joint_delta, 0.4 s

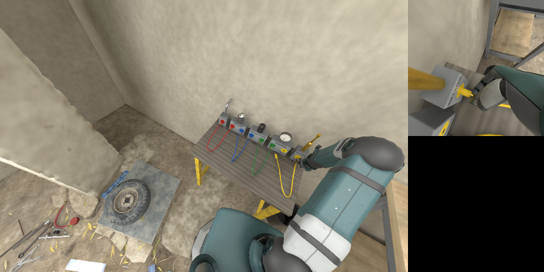R joints 17 55 97 4 100, 653 -149 55, 58 45 -69, -11 -79 -61, 0, tips 13 39 123, 16 57 126, 6 44 65. Torso joints 671. Base. Camera 5 206 856, 55 28 -79, 45 -89 0

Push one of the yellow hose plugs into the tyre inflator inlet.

R502493520476499501t505521491i505473488m500501498 B500500500
